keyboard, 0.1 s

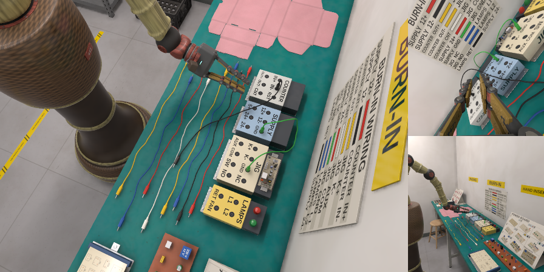R 91 752 502, 85 33 -41, -50 75 -43, 19. Base. Camera 895, -4 92 39, 100 5 0

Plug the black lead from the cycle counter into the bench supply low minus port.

> a13 s13 i8 e6 l1
